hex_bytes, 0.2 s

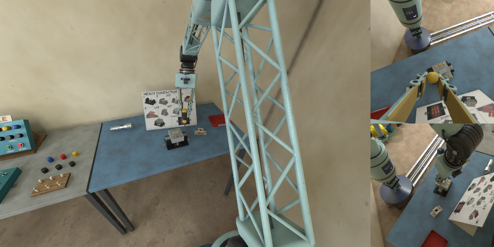R -2 486 734, -5 96 -27, -98 1 21, 32. Base. Head -20 38. Camera 725, 0 61 79, 100 0 0

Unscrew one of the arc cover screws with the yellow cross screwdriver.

8107EF7DC7C97F28ADFFF800800800800800
